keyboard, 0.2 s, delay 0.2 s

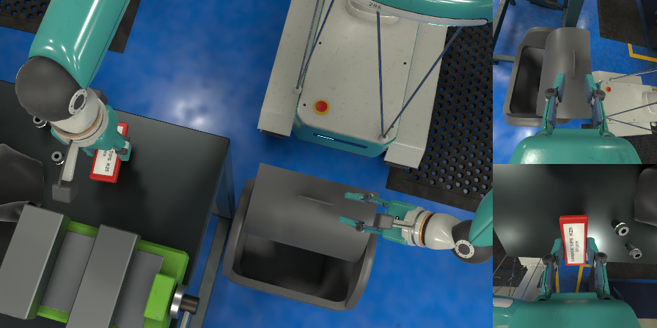R -207 738 217, 0 100 0, -99 0 14, 39. L 211 963 161, -70 63 34, 25 -23 94, 34. Camera 1572, 1 97 25, 100 -1 0

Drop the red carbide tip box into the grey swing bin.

R> d38 r16 s13 k1 q1 x9
